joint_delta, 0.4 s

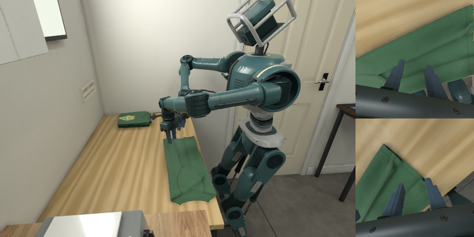R joints 92 35 -118 117 -108 67 -58, 383 -130 892, 11 -4 -99, -57 -82 -3, 38. L joints 86 12 -107 82 -86 75 36, 444 15 899, -11 2 -99, -55 -84 4, 38. Torso joints 451. Base. Camera 469 904 1458, -6 -90 -44, -100 7 -2

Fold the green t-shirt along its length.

R494498470548435486426497 L466399510358524510604497 B500500500
